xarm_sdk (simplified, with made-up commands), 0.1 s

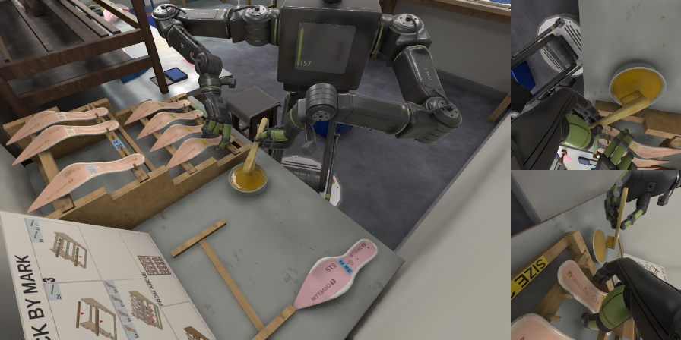R 384 -290 868, 46 -31 -83, 53 85 -3, 59, tips 14 10 124, 21 84 125, 4 85 126, -10 40 66, -22 39 60. L 398 -137 910, -3 -94 -34, 35 -33 88, 3, tips 14 -41 122, 19 -58 126, 4 -61 125, -13 -60 120, -28 -64 109. Base. Camera 924 -16 1387, -65 -16 -75, -23 97 -1
right.set_servo_cartesian([383.9, -289.8, 867.9, -178.2, 33.6, 148.9])
right.set_gripper_position(526)
right.move_thumb(14.0, 10.2, 124.0)
right.move_index(20.8, 84.2, 125.3)
right.move_middle(3.5, 84.8, 125.6)
right.move_ring(-9.8, 40.3, 66.2)
right.move_little(-21.6, 39.0, 59.8)
left.set_servo_cartesian([398.1, -137.0, 910.3, 111.4, 19.9, 5.7])
left.set_gripper_position(30)
left.move_thumb(14.4, -41.1, 122.2)
left.move_index(19.3, -58.0, 125.8)
left.move_middle(3.6, -60.9, 125.3)
left.move_ring(-12.8, -60.2, 119.7)
left.move_little(-27.7, -64.3, 109.5)
base.move(0.0, 0.0, 0.0)

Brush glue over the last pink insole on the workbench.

right.set_gripper_position(523)
right.move_thumb(13.7, 9.5, 124.0)
right.move_index(20.7, 84.0, 125.3)
right.move_middle(3.5, 84.6, 125.6)
right.move_ring(-9.8, 40.3, 66.3)
right.move_little(-21.4, 39.0, 59.9)
left.set_gripper_position(0)
left.move_thumb(17.9, -58.9, 114.4)
left.move_index(19.5, -42.8, 119.9)
left.move_middle(3.6, -60.8, 125.2)
left.move_ring(-12.4, -58.6, 118.5)
left.move_little(-27.8, -64.3, 109.5)
